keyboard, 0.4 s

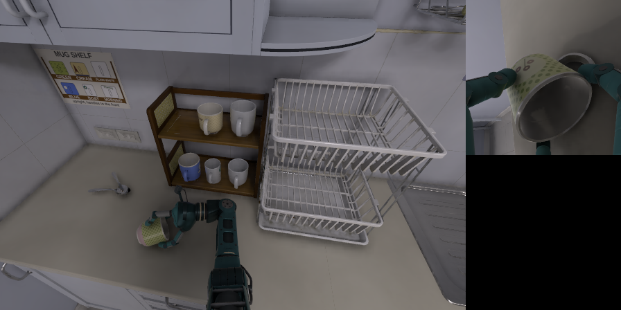R -258 669 382, -87 49 -10, 48 87 12, 82, tips 0 -42 152, 44 26 152, -47 27 153. Base. Head -1 41. Camera 725, 0 66 75, 100 0 0

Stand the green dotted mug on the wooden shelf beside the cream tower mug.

> r22 x15 thumb 0 -1 1 middle 1 -1 -1
